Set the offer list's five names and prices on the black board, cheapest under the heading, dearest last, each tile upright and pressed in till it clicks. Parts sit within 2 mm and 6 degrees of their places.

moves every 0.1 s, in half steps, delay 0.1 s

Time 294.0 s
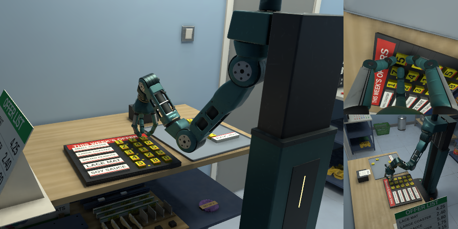C519 R480637587499600501529501404021t500481652i518510653m484509653e526622541

R501506498t500505500i496497500m505497500
Rt500505500i495497500m505497500
Rt500505500i495497500m505497500
Rt500505500i495497500m505497500
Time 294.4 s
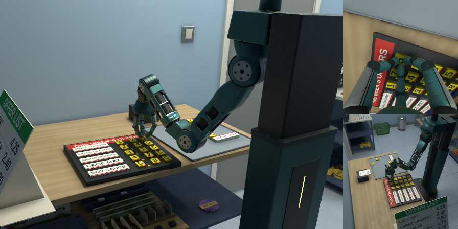C519 R480638587500600500529500404009t500488652i512507653m490506653e527622540

Rt500505500i495497500m505497499
Rt500505500i495497500m505497499
R500506500t500505500i495497500
R500514500t500502499i497498498m504498498
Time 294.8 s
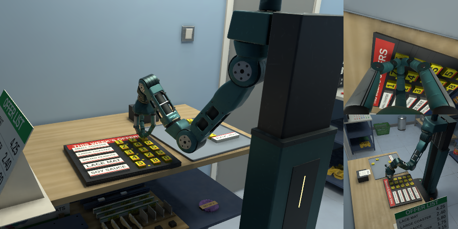C519 R480638587500600500529501404000t500492653i508505654m493504654e527622540

R500522500498500499500t500505497i494496496m507496496
R500524500m508496496
R502508501t500508496i491495495m510494495
R500492496t500513493i484491490m517490489
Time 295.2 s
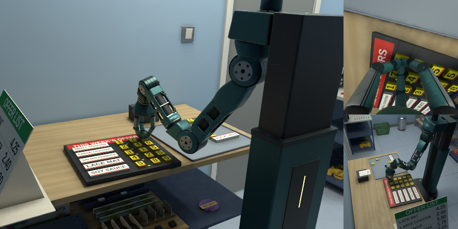C519 R480639587499600500529500404000t500492653i507504653m494503653e527622540

R492486469t500518490i478487485m523487484
R486484437
R483492421
R484502425
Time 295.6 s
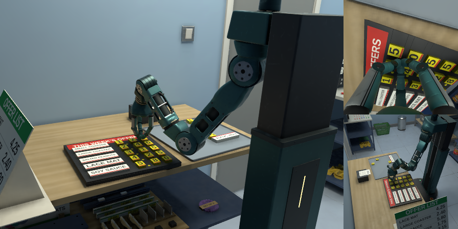C519 R477637576500600500529500404000t500493652i506503652m494503653e525623535

R487512454
R495518485
R500524500t500515492i482490488m519489487
R502522501t500507496i491495494m511494494
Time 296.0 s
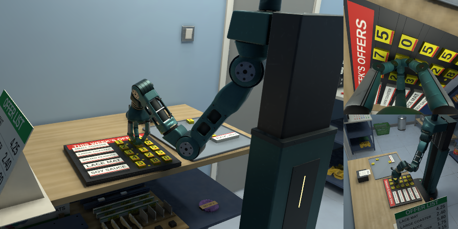C519 R475639570500600500529500404000t500493652i506503652m495503653e526624531

R502508501t500512493i485491490m516491489
R496492499t500517490i480488485m521488484
R475484488i479488485m522487484
R452482473
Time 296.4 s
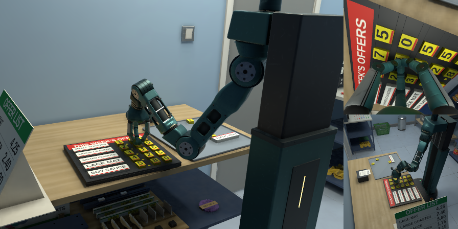C519 R473638569500600500529500404000t500493652i506504652m495503653e524623532

R443494465
R446504468
R465512480
R487516495
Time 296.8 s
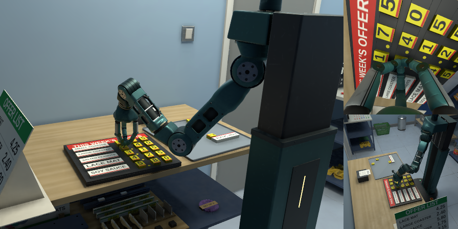C519 R462638562500600500529500404000t500493652i506503652m495503653e518620529

R500522500
R504522501t500514492i483490488m519489487
R502508501t500517490i479488485m522487484
R500492504
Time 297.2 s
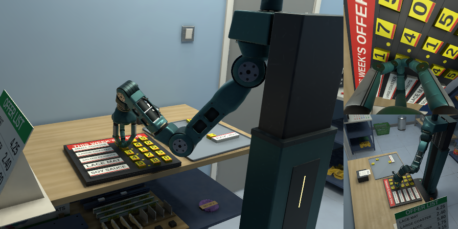C519 R462639562499600500529500404000t500493652i506503652m495503653e518620529

R489484524501490498500
R477482543500480500500
R474494550500478500500
R472504549500480500500
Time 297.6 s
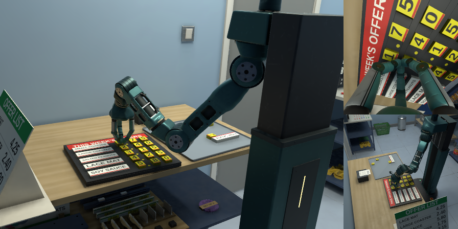C519 R458637570500600500540500408000t500493652i506503652m495503653e515617534

R482512531500486500500
R494516510
R501522498
R503522497t500514492i483490488m519489487
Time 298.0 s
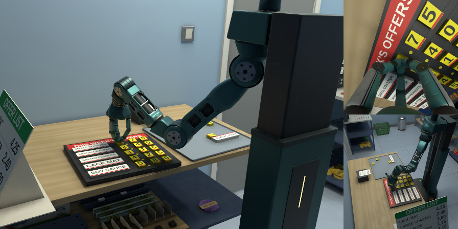C519 R456639574500600500545500411000t500493652i506503652m495503652e515616536

R503508499t500517490i479488485m522487484
R500492496
R487480482
R473472464m522487484
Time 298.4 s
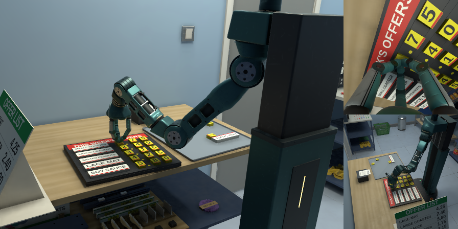C519 R455638573500600500545499411000t500493652i506503652m495503653e514615535

R458478441
R445486425
R439500419
R441510420
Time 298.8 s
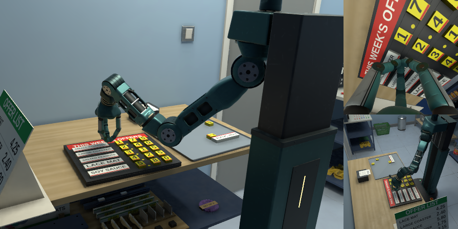C519 R444635558501600500545500411000t500493652i506503652m495503653e506611528

R456514436t500514492i483490488m519489487
R473514460t500507496i491495495m510494494
R487516482t500503498i496498498m505497497
R498520495t500503498
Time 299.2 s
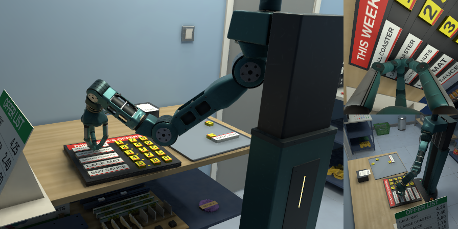C519 R436638548501600500545500411000t500492653i507504653m494504653e503609523

R500530500i496498497m505497497
R502538501
R502544501t500509495i489493493m512493493
R501540503t500515491i481489487m519489487
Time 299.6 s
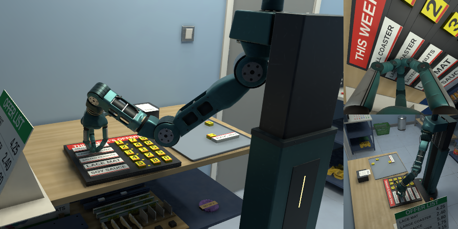C519 R436639548498600501545501411000t500492652i507504652m494503652e504609523

R501516503t500517491i479488486m522488486
R503490499m521488486
R513480482
R527480457t500517491m522488485
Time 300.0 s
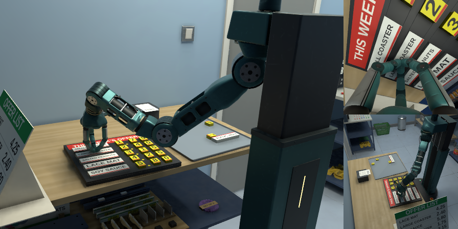C519 R437638546500600500545499411000t500493652i506503652m494503652e504609522

R544490431
R550496414
R545504421m522487484
R535508436t500517490
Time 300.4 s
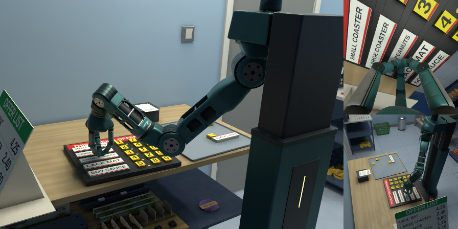C519 R447637530500600500545500411000t500493652i506503652m495503653e510616514

R520506465
R508502490t500511494i487492492m515491491
Rt500504498i495497498m506496497
Rt500503498i496498498m505497497
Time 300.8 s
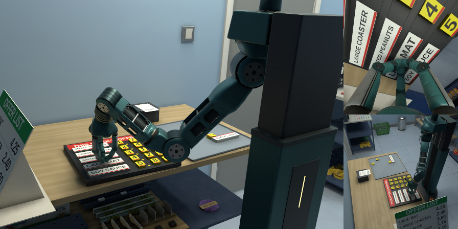C519 R449638525500600500545500411000t500493653i507504653m494503653e511617512

R498500499t500503498
R500506500
R500516500
R500532500
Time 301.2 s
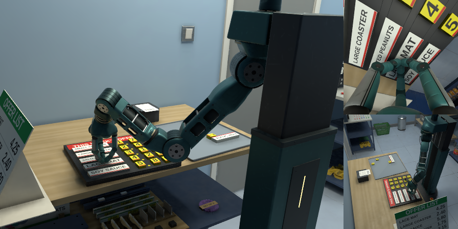C519 R449639525500600500545500411000t500492653i507504653m494503653e512618512

R500542500m505497497
R500544500t500509495i489493493m512493493
Rt500515491i481489487m519489487
Rt500517490i479488485m522488485
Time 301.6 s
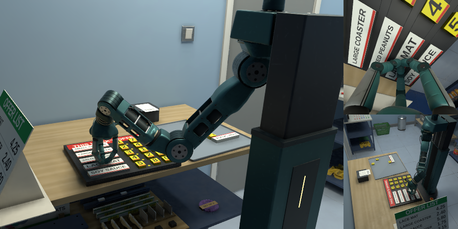C519 R449640525498600500545501411000t500493651i506504651m494503652e513618512

Ri480488486
R502538501t500516492i481489487m520488487
R502518501t500503497i493496494m508495494
R502498501t500478502i517510501m483510501
R502494501t500461501i533519501m466520501
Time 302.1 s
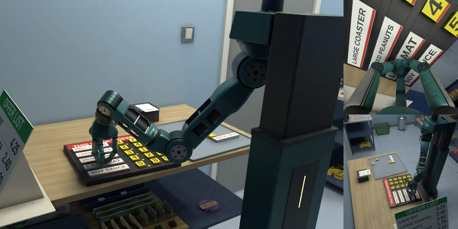C519 R449640525500600500545500411000t500492651i507504651m494503651e512618511

Rt500462502i534519502m465520502
hold
hold
hold
